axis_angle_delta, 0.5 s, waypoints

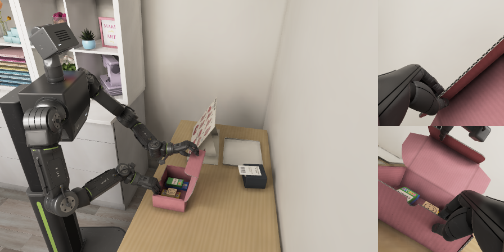R 447 -62 60, 40 16 -90, 90 -24 36, 0, tips 13 32 104, 16 43 105, 4 43 104, -10 42 102, -24 44 92. L 637 1 223, 84 -7 -54, -53 8 -84, 0, tips 11 -33 103, 15 -45 105, 3 -46 104, -11 -45 102, -23 -48 91. Base. Camera 542 -1030 979, 5 87 -50, 100 -4 3

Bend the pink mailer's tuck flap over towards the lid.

right position: -0.2 -1.5 0.1; rotation: -0.07 -0.53 -0.85 0.4; thumb: 0.4 2.7 -1.4; index: 0.0 -1.4 -0.7; middle: 0.0 -0.3 -0.1; ring: 0.1 -0.5 -0.3; little: 0.2 -0.3 -0.1
left position: -3.9 -0.8 1.0; rotation: -0.13 0.99 -0.06 1.2; thumb: 0.6 -2.3 -1.1; index: 0.1 1.6 -0.7; middle: 0.2 1.0 -0.5; ring: 0.2 0.9 -0.3; little: 0.0 0.0 0.0
base: 0.0 0.0 0.0
